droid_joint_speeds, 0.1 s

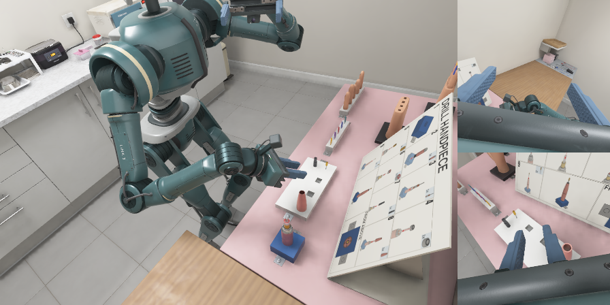R joints 14 31 -12 114 -125 64 -19, 510 -162 921, 60 58 -56, 70 -72 0, 28. L joints 67 21 -38 130 -119 58 30, 372 -69 1273, 34 -94 -7, -94 -35 6, 110. Torso joints 394. Base. Camera 661 -654 1471, -44 60 -67, 87 46 -16

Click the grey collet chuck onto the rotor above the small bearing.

[0.14, -0.37, -0.46, -0.16, -0.37, -0.13, 0.03, 0.72, 0.00, 0.00, 0.00, 0.00, 0.00, 0.00, 0.00, 0.00, 0.000, 0.000, 0.000, 0.00]
